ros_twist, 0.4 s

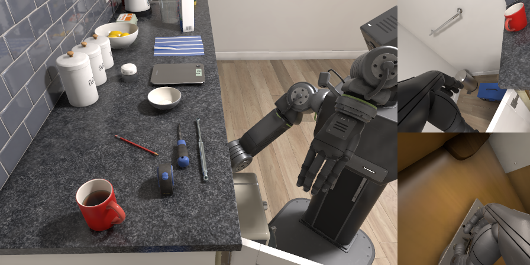R 690 -300 346, 39 89 -23, 89 -43 -15, 10, tips 14 23 90, 15 55 91, 5 37 62, -8 34 56, -18 33 50. L 467 -5 729, 0 0 -100, -100 0 0, 81, tips 13 10 103, 18 -89 104, 3 -90 105, -11 -90 102, -24 -88 86. Camera 893 98 1133, -55 -53 -64, -69 72 0

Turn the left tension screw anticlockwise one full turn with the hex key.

right_twist: {linear: {x: 0.006, y: 0.005, z: 0.001}, angular: {x: -0.03, y: 0.04, z: 0.00}}
right_gripper: {position: 0.012}
right_thumb: {thumb_x: 0.000, thumb_y: 0.000, thumb_z: 0.000}
right_index: {index_x: -0.002, index_y: 0.004, index_z: 0.004}
right_middle: {middle_x: 0.000, middle_y: 0.000, middle_z: 0.000}
right_ring: {ring_x: 0.000, ring_y: 0.000, ring_z: 0.000}
right_little: {little_x: 0.000, little_y: 0.000, little_z: 0.000}
left_twist: {linear: {x: 0.000, y: 0.000, z: 0.000}, angular: {x: 0.00, y: 0.00, z: 0.00}}
left_gripper: {position: 0.081}
left_thumb: {thumb_x: 0.000, thumb_y: 0.000, thumb_z: 0.000}
left_index: {index_x: 0.000, index_y: 0.000, index_z: 0.000}
left_middle: {middle_x: 0.000, middle_y: 0.000, middle_z: 0.000}
left_ring: {ring_x: 0.000, ring_y: 0.000, ring_z: 0.000}
left_little: {little_x: 0.000, little_y: 0.000, little_z: 0.000}
